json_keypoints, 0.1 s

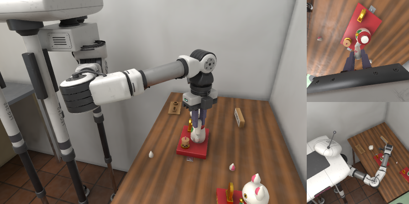R 693 -139 130, 1 0 -100, 78 62 1, 20. Base. Camera 677 -744 531, -21 86 -47, 98 21 -4
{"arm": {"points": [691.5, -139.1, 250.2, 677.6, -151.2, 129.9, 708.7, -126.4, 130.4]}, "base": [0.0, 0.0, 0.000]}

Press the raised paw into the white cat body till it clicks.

{"arm": {"points": [688.3, -140.4, 242.1, 680.6, -147.4, 121.8, 702.6, -130.2, 122.6]}, "base": [0.1, 0.0, 0.000]}
